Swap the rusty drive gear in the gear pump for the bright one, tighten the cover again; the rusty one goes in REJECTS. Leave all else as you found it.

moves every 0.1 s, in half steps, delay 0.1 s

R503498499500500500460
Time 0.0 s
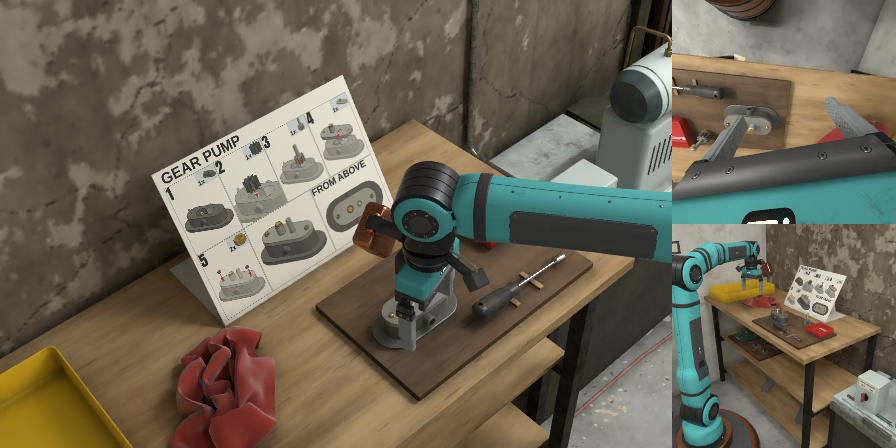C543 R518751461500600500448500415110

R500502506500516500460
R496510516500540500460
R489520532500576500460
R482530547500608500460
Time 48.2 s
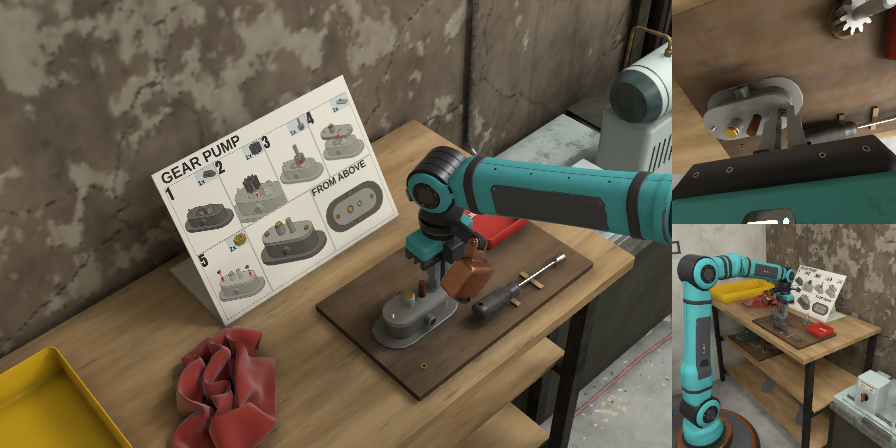C543 R527782508500600500577500563009

hold
hold
R502498501500500500514
R500498500500500500507
hold
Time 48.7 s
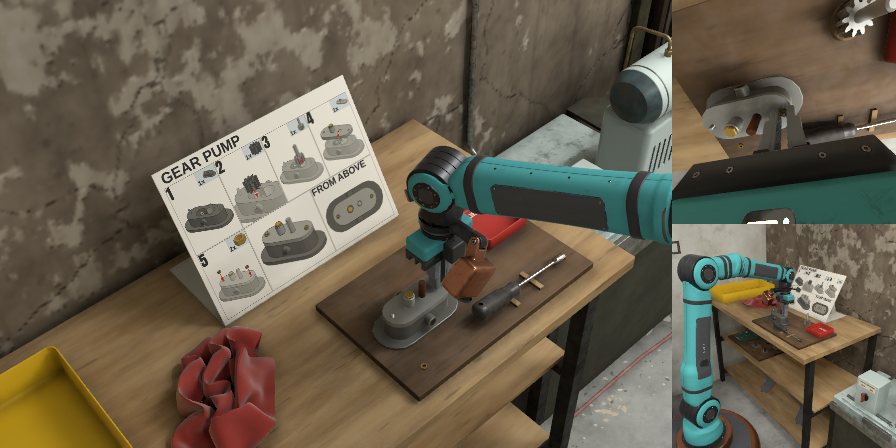C543 R527782508500600500577500564019

R501496498
R501496498502504501500
R503496499502538501500
R503498499500584500500
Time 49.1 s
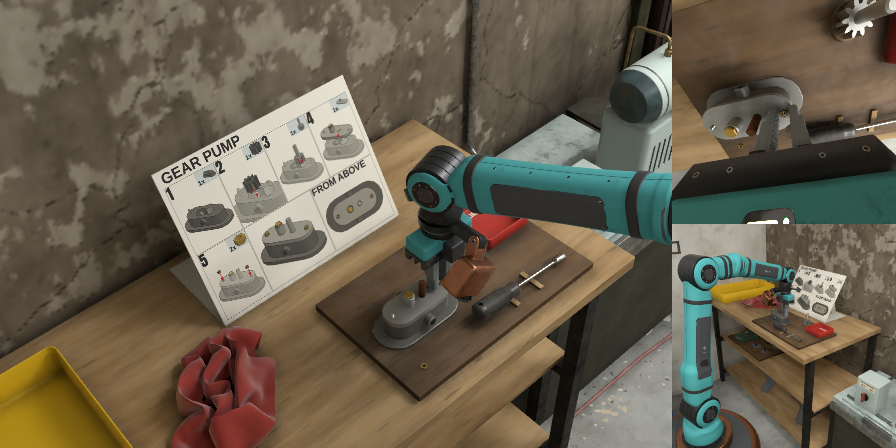C543 R527782508500600500577500563016

R503498499500624500500
R501498498500644500500
R501498498500652500500
R501498498500654500500
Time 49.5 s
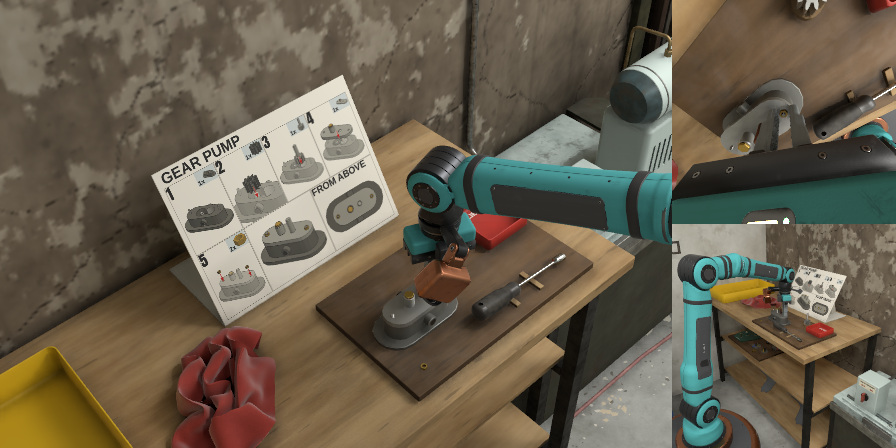C543 R527782508500600500600500507016

R503498499500654500500
R503498499502654501500
R503498499502654501500
R501498498502654501500
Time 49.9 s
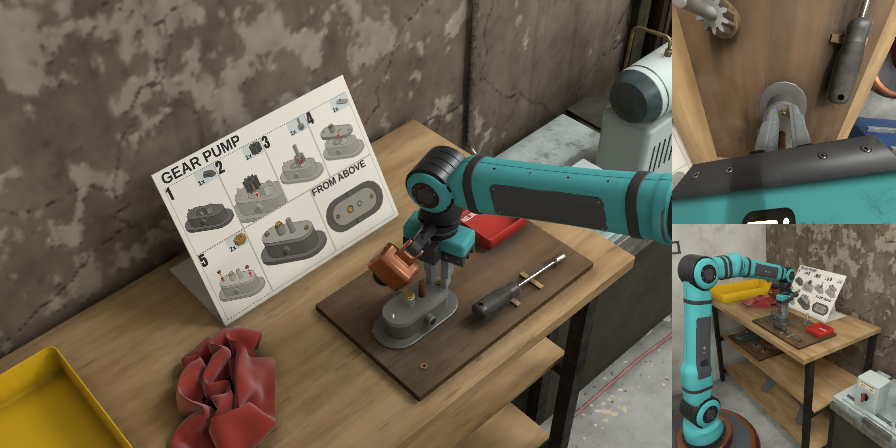C543 R527782508501600500572500431016

R501496498502652501500
R501496498500652500500
R501496498500652500500
R503498499502654501500
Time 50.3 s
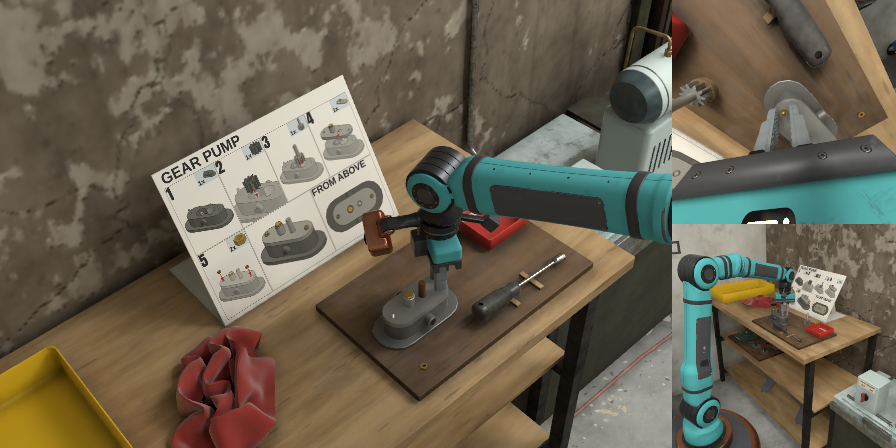C543 R527782508500600500498500400016

R503498499502654501500
R503498499502654501500
R501498498500654500500
R500498500500654500500
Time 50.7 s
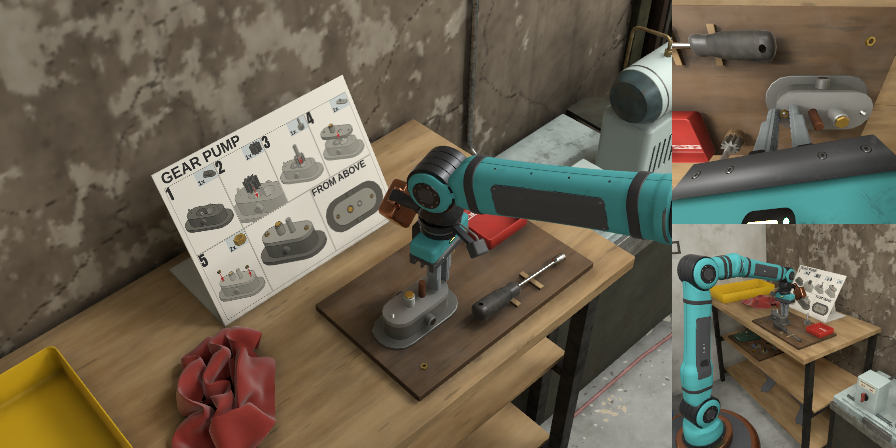C543 R527782508500600500424500434016

R500498500500654500500
R501498498501654498500
R501498498501654498500
R501498498501654498500
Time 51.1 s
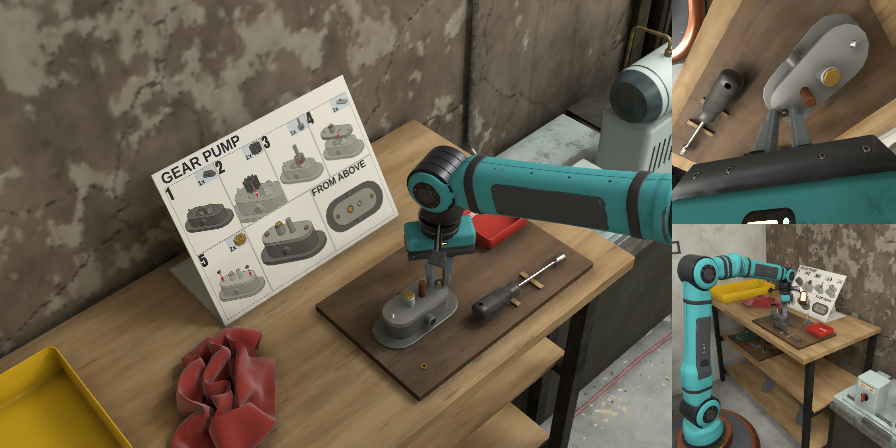C543 R527782508500600500401500512016

R501498498500654500500
R503496499500654500500
R503496499500652500500
R503496499500624500500
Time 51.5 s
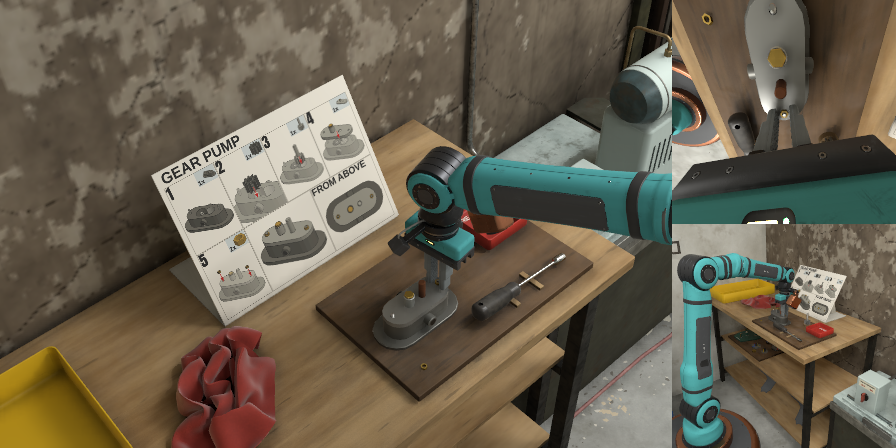C543 R527782508500600500442500581016

R500498500500580500500
hold
hold
hold
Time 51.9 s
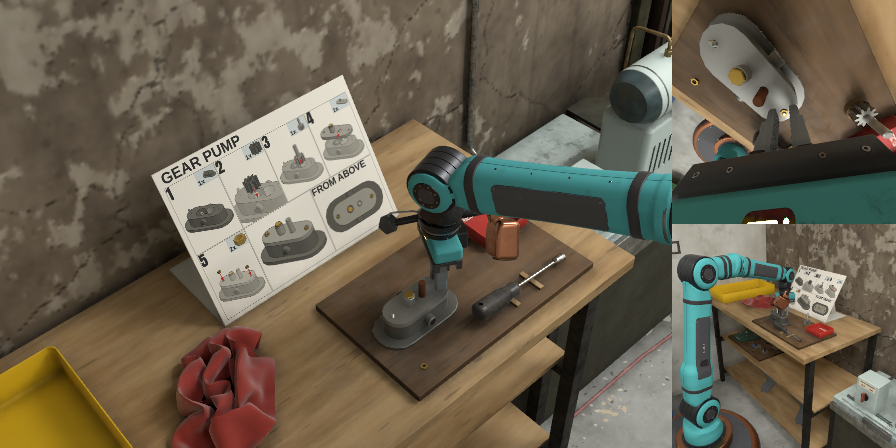C543 R527782508500600500483500599016

hold
R503498499500500500484
hold
hold
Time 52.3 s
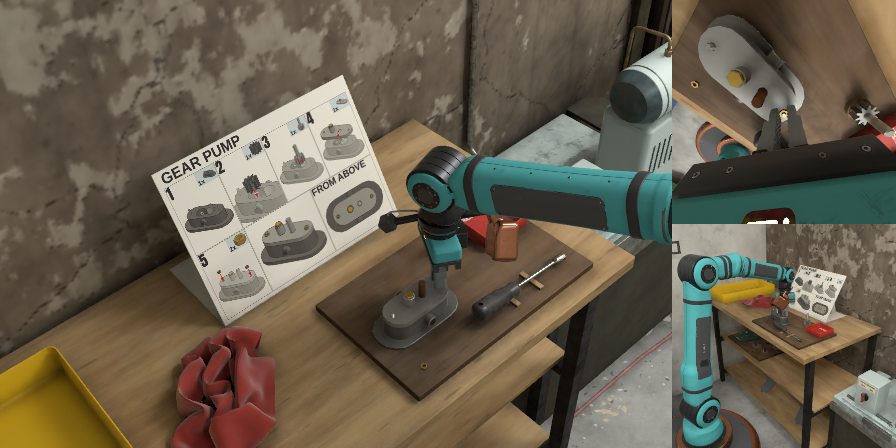C543 R527782508500600500484500599010

hold
R503498499500488500500
R503498499500448500500
R503498499500404500500
R503498499500368500500
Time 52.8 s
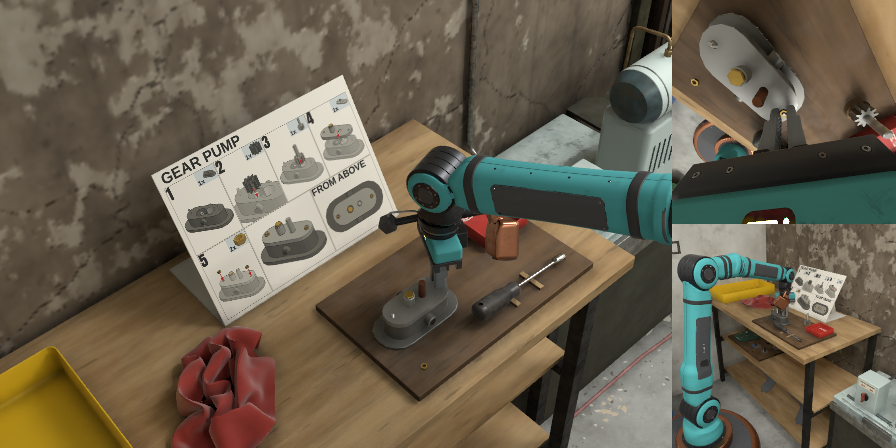C543 R527782508500600500472500596009

R503498499500354500500
R503498499500348500500
R503498499500346500500
R503498499502346501500
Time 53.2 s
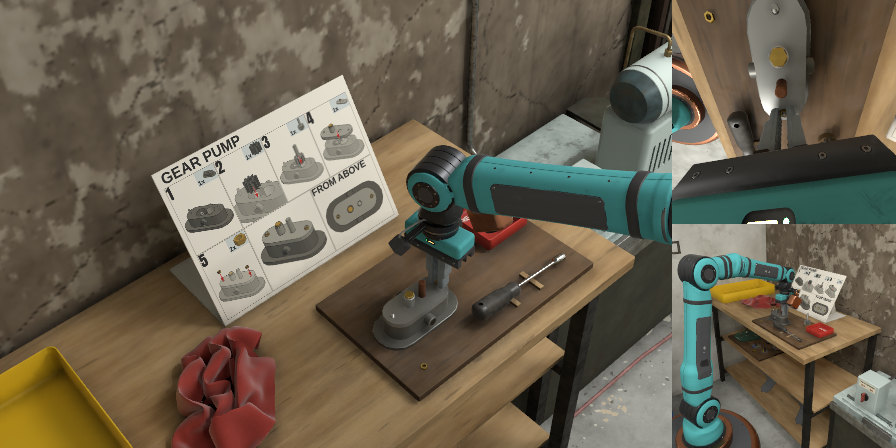C543 R527782508500600499413500549009

R503498499502346501500
R503498499502346501500
R503498499500346500500
R503498499500344500500
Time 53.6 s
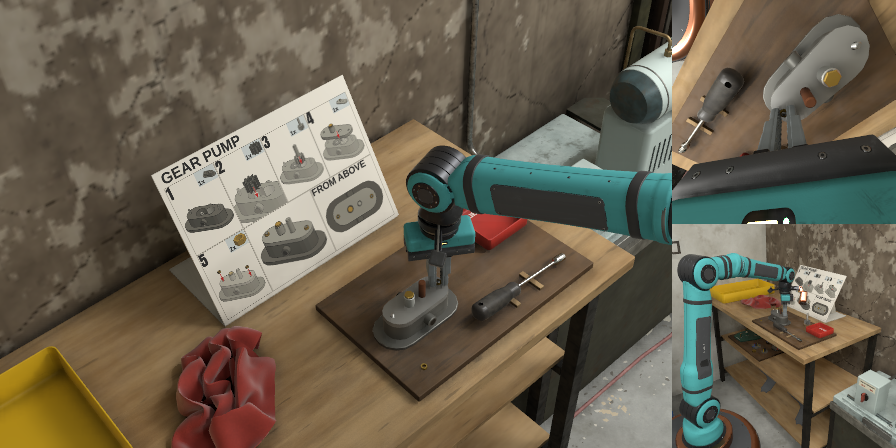C543 R527782508500600500405500469009

R503498499500346500500
R503498499500346500500
R503498499500346500500
R503498499500346500500
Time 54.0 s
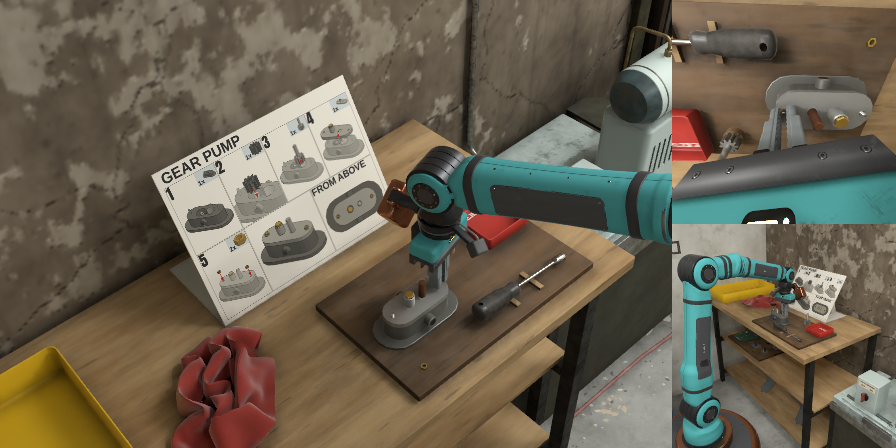C543 R527782508500600500459500409009

R503498499498346499500
R503498499498346499500
R503498499498346499500
R503498499498346499500
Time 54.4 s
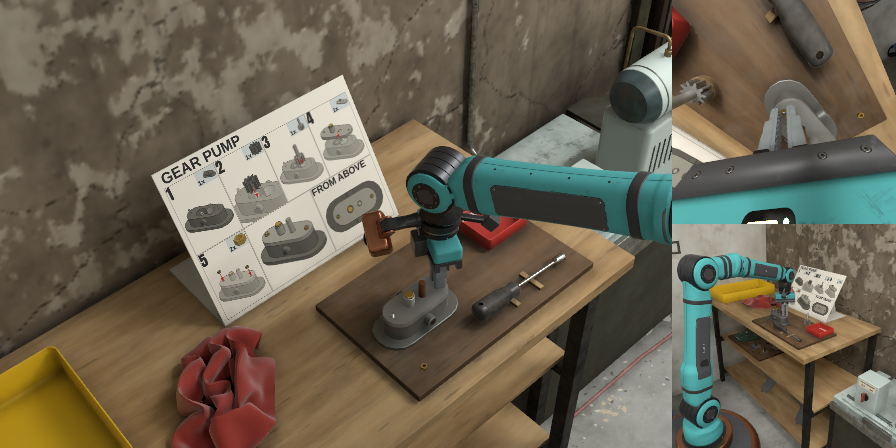C543 R527782508500600500540500408009

R503498499500346500500
R503498499500346500500
R503498499500346500500
R503498499498346499500
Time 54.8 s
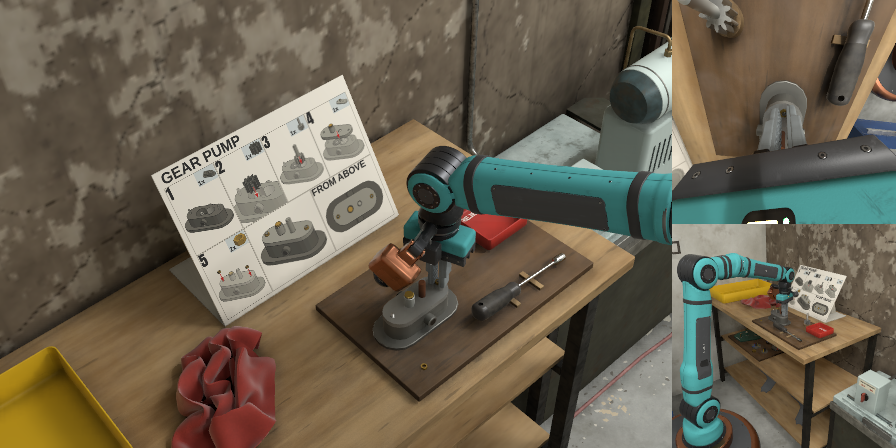C543 R527782508500600500595501468009

R503498499499346497500
R503498499501352498500
R503498499501388498500
R503498499500434500500
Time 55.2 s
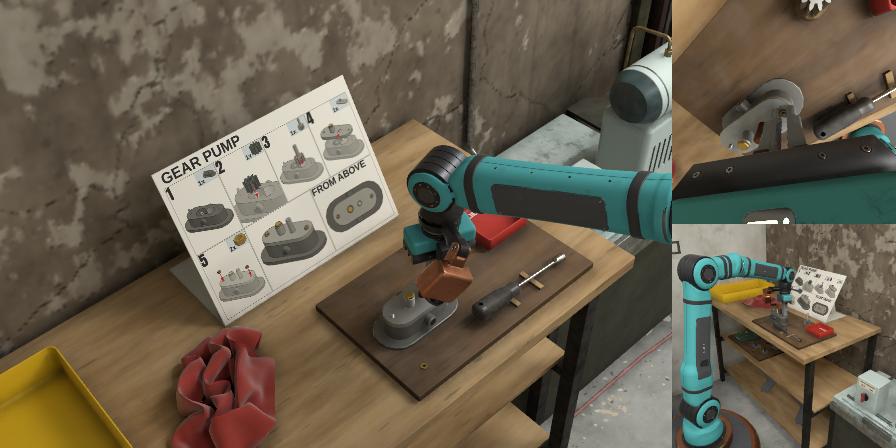C543 R527782508500600500588500547009

hold
R503498499500492500500
hold
hold
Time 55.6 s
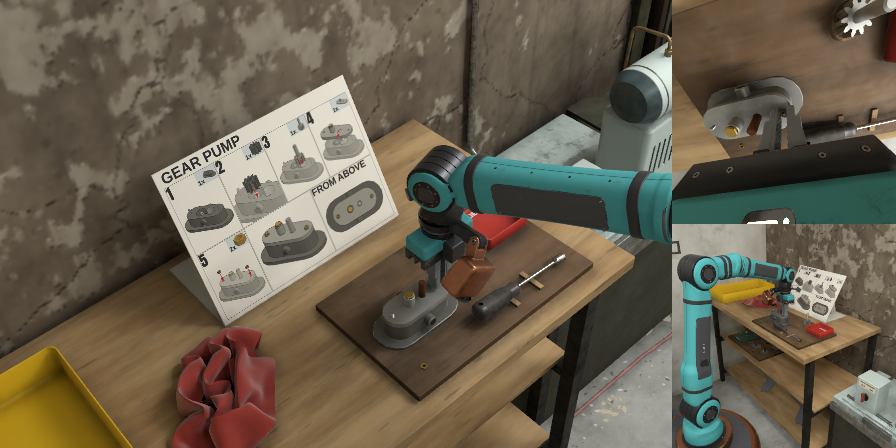C543 R527782508500600500577500564009

hold
R503498499500500500515
R503498499501500498507
hold
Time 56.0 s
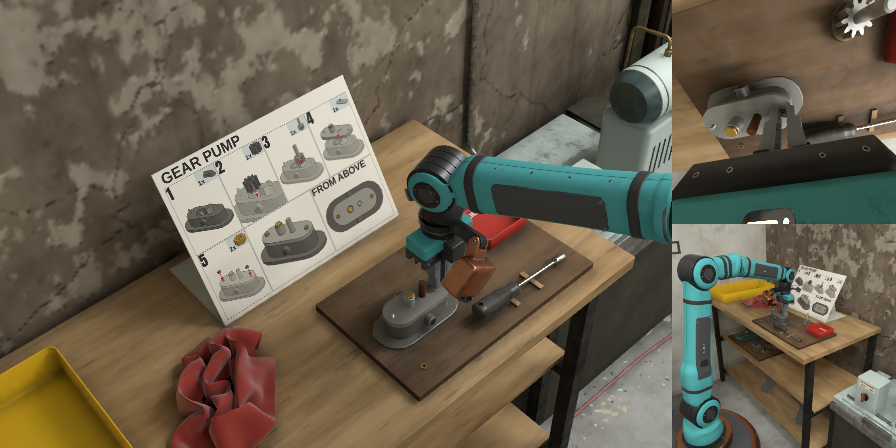C543 R527782508500600500577500564021

hold
R501498498500522500500
R501498498500564500500
R501498498500608500500
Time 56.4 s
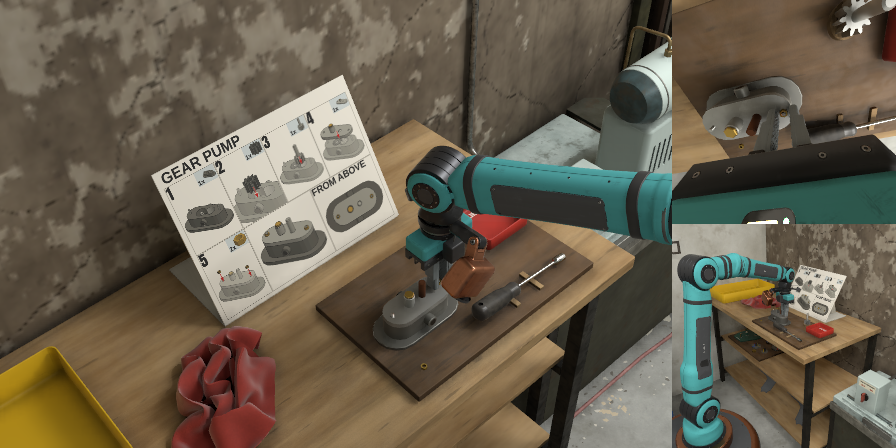C543 R527782508500600500583500556016

R501496498500638500500
R500496500502650501500
R501496498502654501500
R503498499502654501500
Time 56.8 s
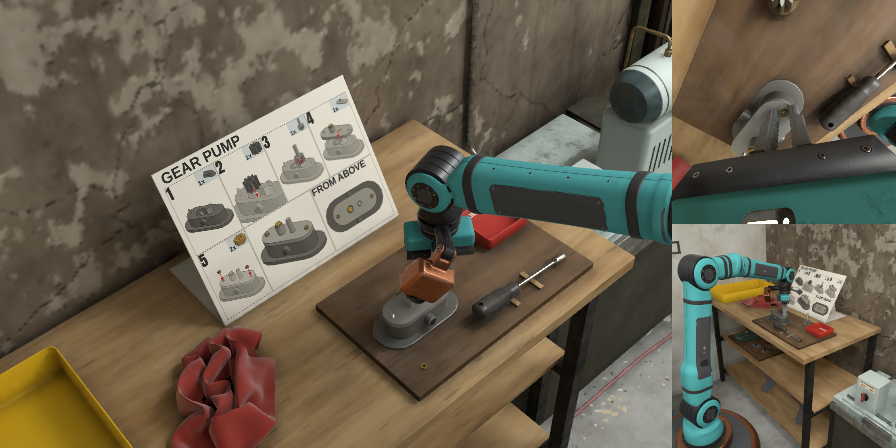C543 R527782508501600500599499484016

R503498499499654502500
R503498499501654503500
R500498500501654503500
R501498498502654501500
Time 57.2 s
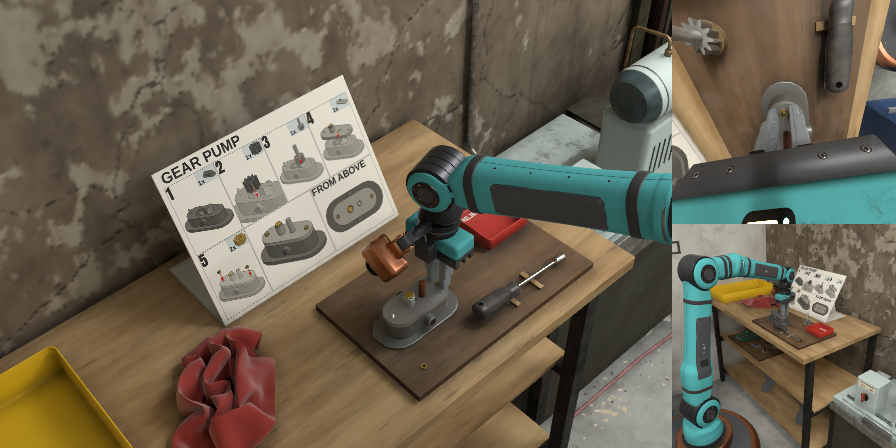C543 R527782508500600500554500416016

R501498498500652500500
R503498499500652500500
R503498499500654500500
R501498498500654500500
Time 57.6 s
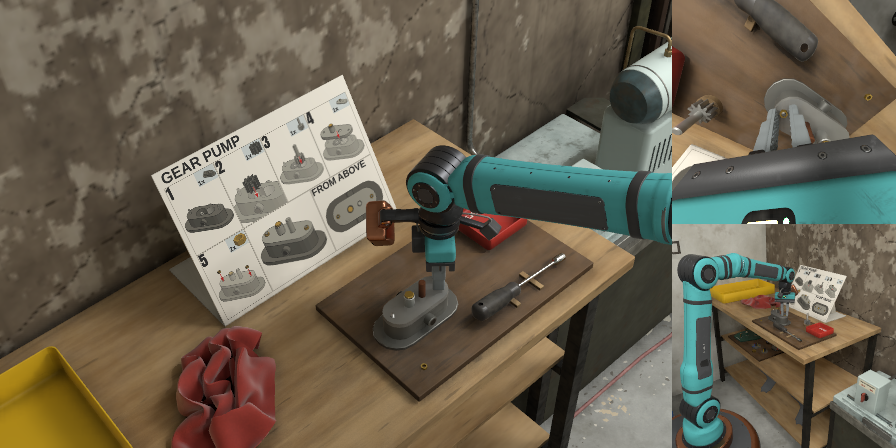C543 R527782508500600500475500403016

R501496498500654500500
R501496498503654499500
R501496498503654499500
R501498498501654498500
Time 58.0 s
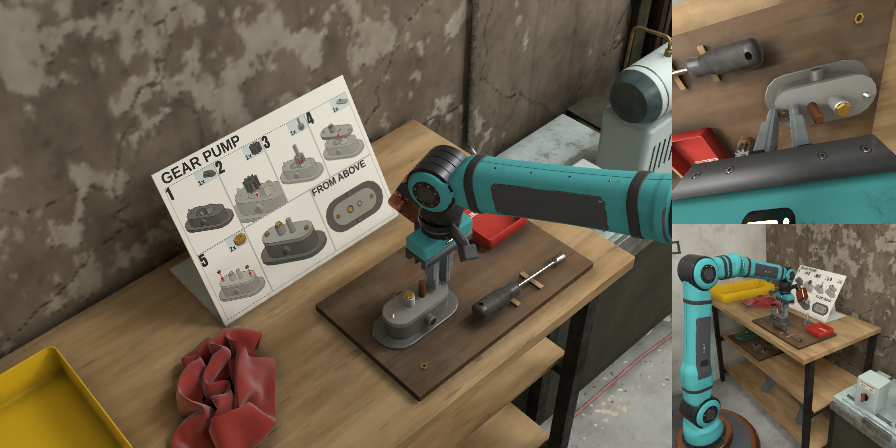C543 R527782508500600500411500454016

R501498498500654500500
R502498501500654500500
R502498501500652500500
R503498499500652500500
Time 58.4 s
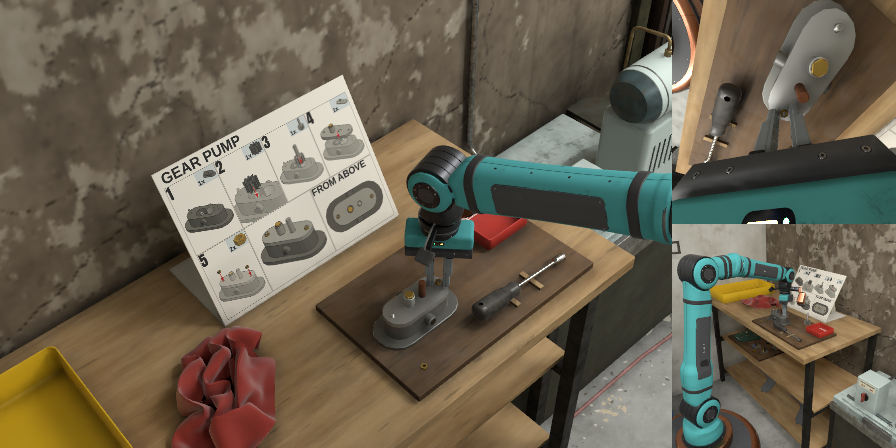C543 R527782508500600500406500534016

R501498498500652500500
R501498498501654498500
R501498498501640498500
R501498498500600500500
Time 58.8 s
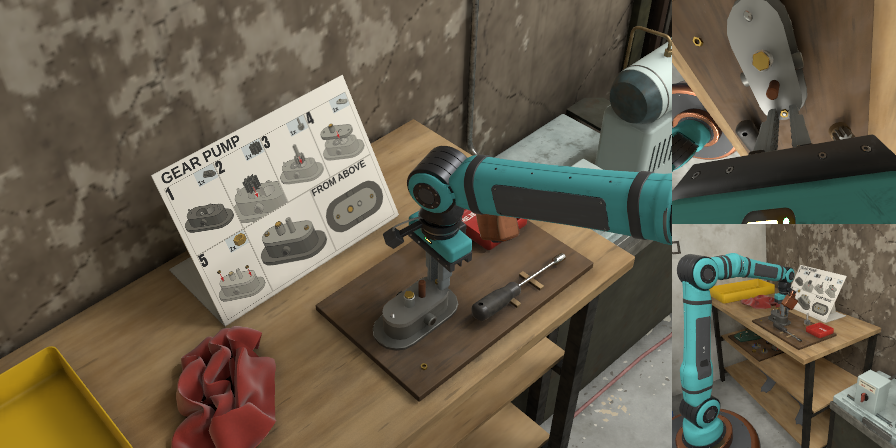C543 R527782508500600500461500592016

hold
hold
hold
hold
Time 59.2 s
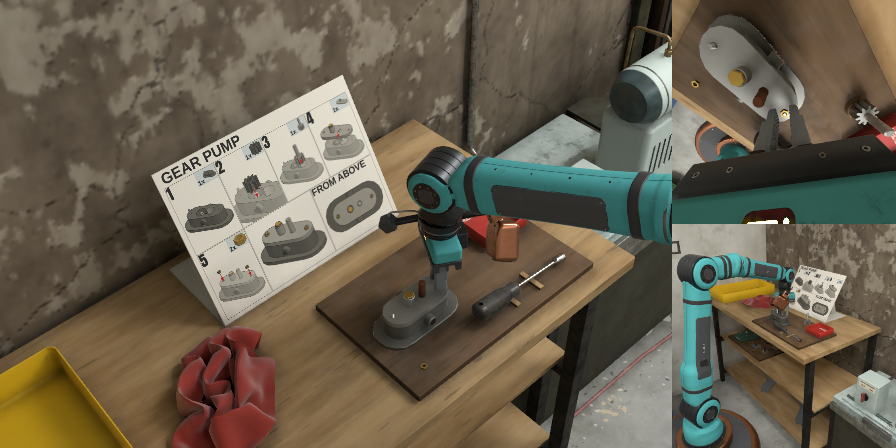C543 R527782508500600500484500599016

R502498501500500500484
hold
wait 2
R501498498500498500500
R501496498500466500500
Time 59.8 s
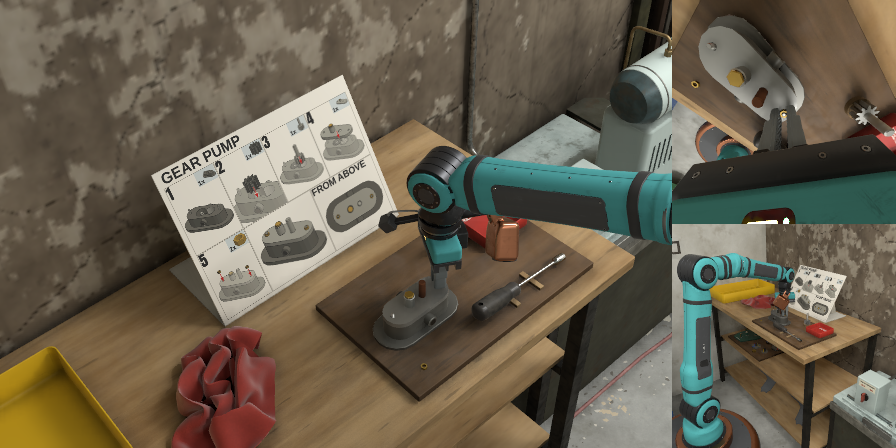C543 R527782508500600500484500599009

R501496498500422500500
R503496499500380500500
R503496499500358500500
R503496499500350500500
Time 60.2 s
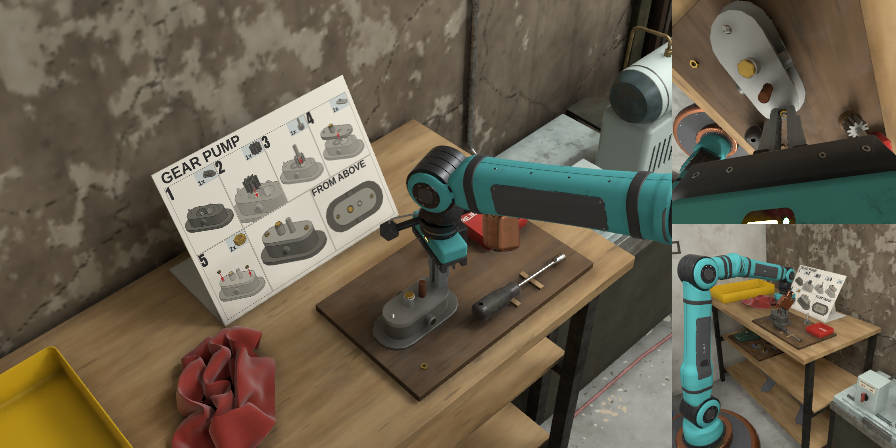C543 R527782508500600500446500584009

R503496499500348500500
R503496499500346500500
R501496498500346500500
R501496498499346502500
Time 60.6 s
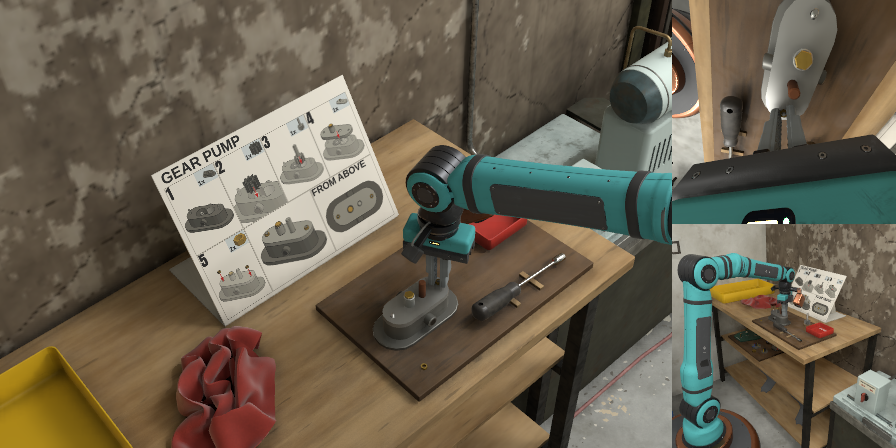C543 R527782508501600499402501518009

R501496498499346502500
R501496498499346502500
R503496499499346502500
R503496499499346502500
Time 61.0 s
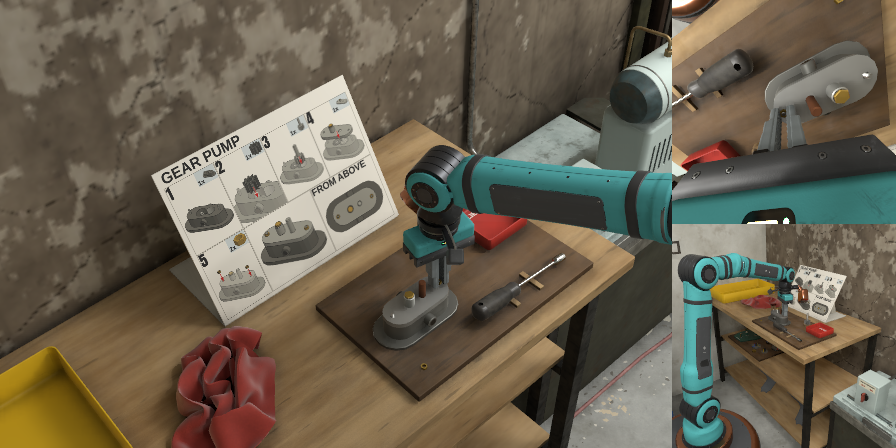C543 R527782508501600500421500439009

R503496499499346502500
R503496499499346502500
R501496498499348502500
R501496498500348500500
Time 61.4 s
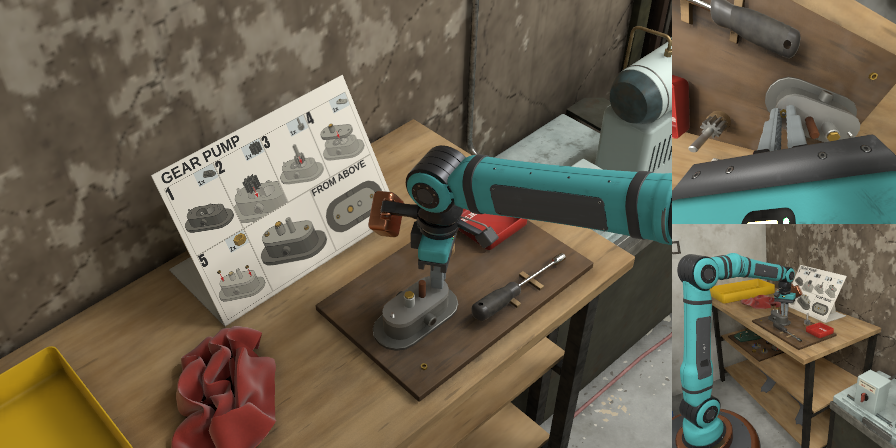C543 R527782508500600500492500400009

R501496498500346500500
R501496498498346499500
R503496499498346499500
R503496499498346499500
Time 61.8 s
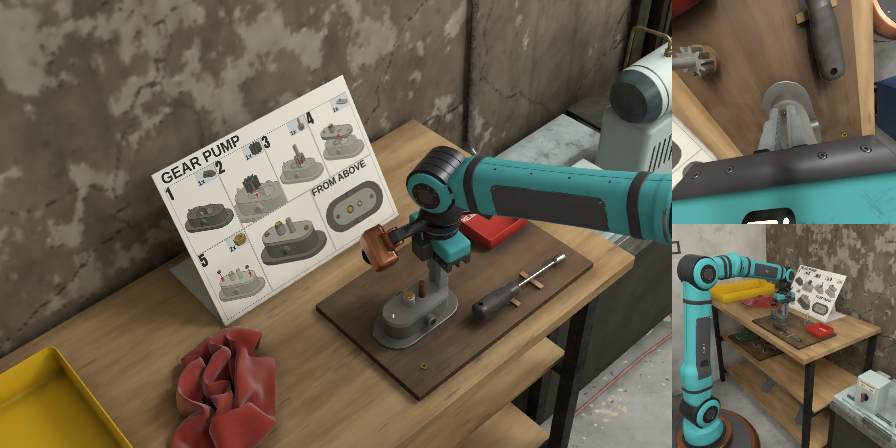C543 R527782508500600501568500427009

R503496499498346499500
R503496499498346499500
R501496498500346500500
R501496498500346500500
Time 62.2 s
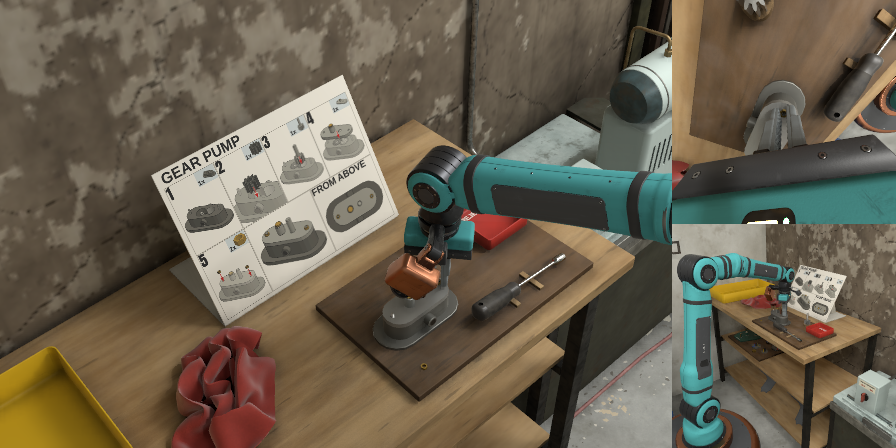C543 R527782508500600500600500501009

R501496498500372500500
R503496499500416500500
hold
hold
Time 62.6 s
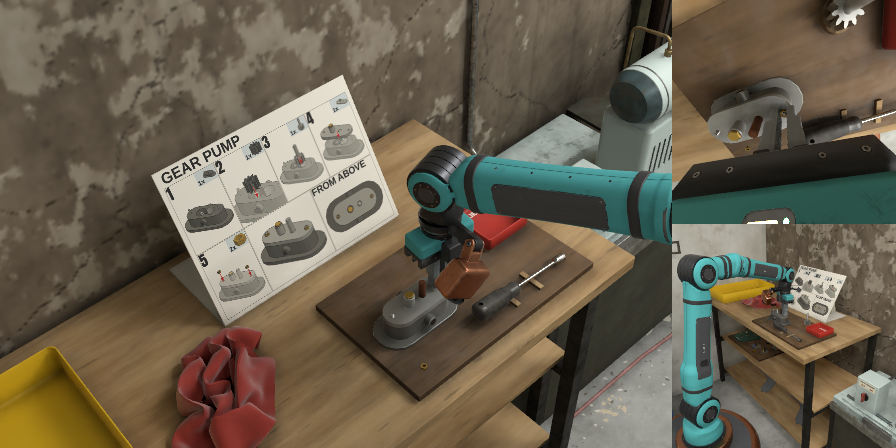C543 R527782508500600500579500561009

hold
hold
R503498499501500498514
R501498498501500498507
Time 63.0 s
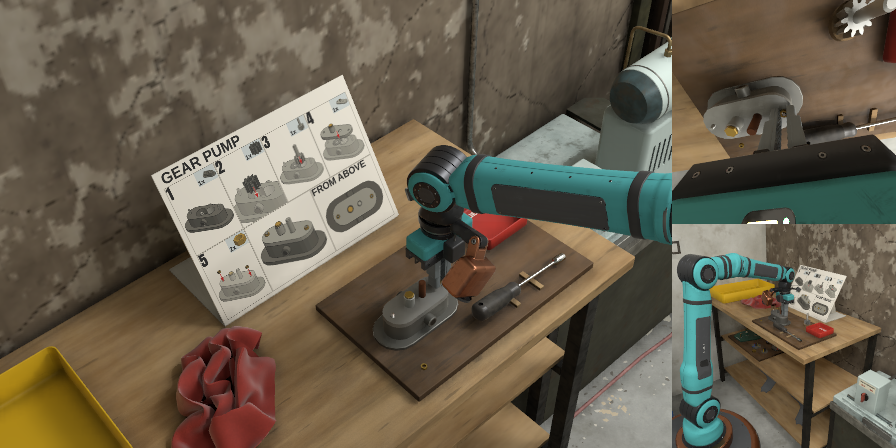C543 R527782508500600500577500564010

R501498498
R500498500500500500500
R502498501500508500500
R502498501500546500500
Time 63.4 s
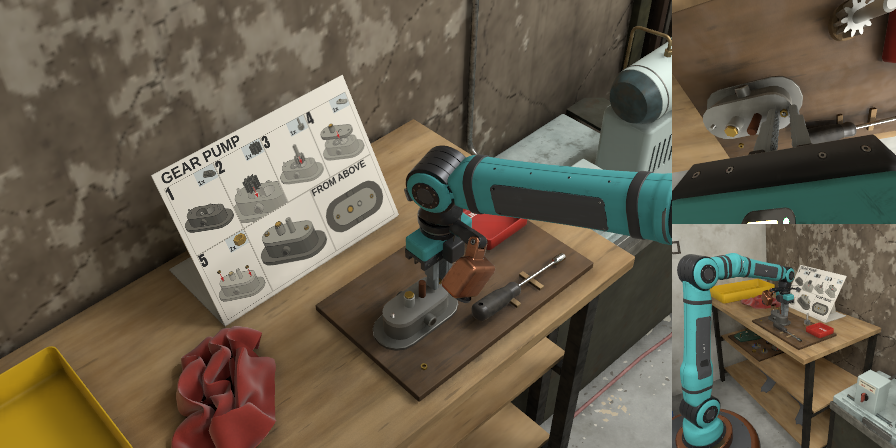C543 R527782508500600500577500564016

R501498498500592500500
R501498498500628500500
R501496498500646500500
R503496499500652500500
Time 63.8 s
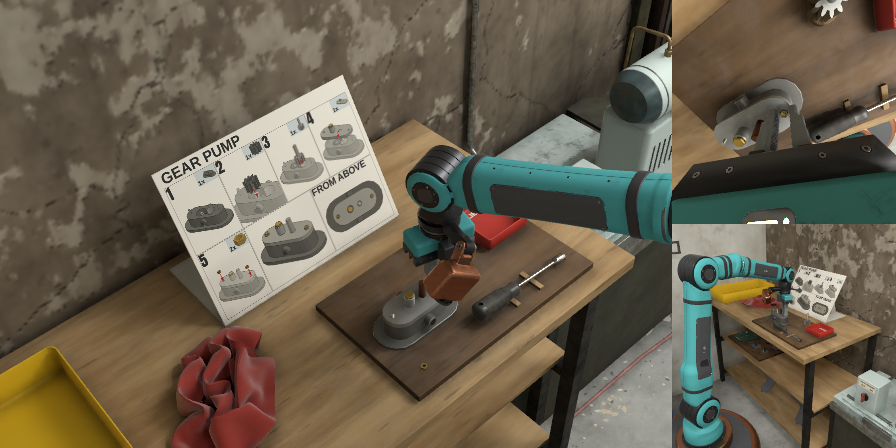C543 R527782508501600500597499523016

R503498499502654501500
R503498499502654501500
R501498498502654501500
R501498498502654501500
